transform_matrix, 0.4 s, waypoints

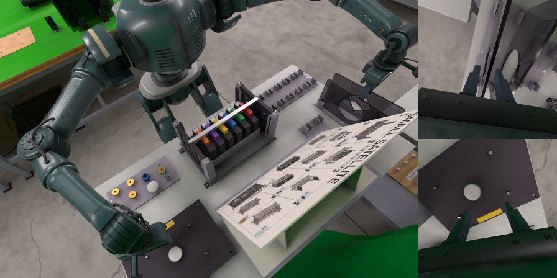R 544 -387 113, 0 0 -100, -27 -96 0, 62. L 557 452 126, 0 0 -100, 8 -100 0, 27. Base. Camera 731 -255 763, -49 23 -84, 57 81 -11
right matrix: 0.964 -0.266 0.001 0.544 -0.266 -0.964 0.000 -0.387 0.001 0.000 -1.000 0.113; gripper: 0.062
left matrix: 0.997 0.076 -0.001 0.557 0.076 -0.997 0.001 0.452 0.000 -0.001 -1.000 0.126; gripper: 0.027
base: 0.000 0.000 0.000

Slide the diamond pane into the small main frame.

left matrix: 0.997 0.076 0.000 0.558 0.076 -0.997 0.001 0.452 0.000 -0.001 -1.000 0.126; gripper: 0.000
